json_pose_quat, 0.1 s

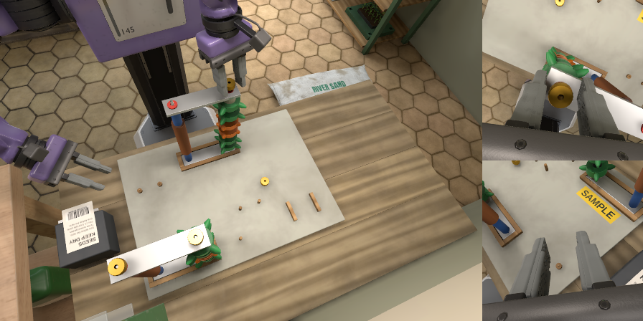R 477 -239 199, 44 62 -64, 82 -58 0, 31. L 443 99 332, 23 5 -97, 20 -98 0, 36. Base. Camera 785 -66 786, -34 22 -91, 42 91 6
{"right": {"position": [0.477, -0.239, 0.199], "rotation": [0.194, -0.805, -0.417, -0.374], "gripper": 0.031}, "left": {"position": [0.443, 0.099, 0.332], "rotation": [0.013, -0.988, -0.097, -0.117], "gripper": 0.036}, "base": [0.000, 0.000, 0.000]}

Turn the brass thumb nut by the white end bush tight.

{"right": {"gripper": 0.032}, "left": {"position": [0.437, 0.097, 0.330], "rotation": [0.002, -0.994, -0.106, -0.022]}}
